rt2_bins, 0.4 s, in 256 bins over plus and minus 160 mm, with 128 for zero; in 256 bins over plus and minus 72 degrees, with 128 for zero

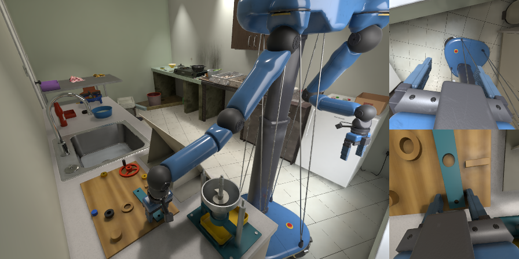R 216 -770 27, -24 -11 -96, -41 91 0, 54. L 226 206 77, 10 0 -99, 0 -100 0, 94. Base. Camera 718 -767 634, -85 26 -46, 30 95 -2

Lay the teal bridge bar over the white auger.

0 128 127 129 128 128 128 110 128 128 128 128 128 128 0 128 128 128
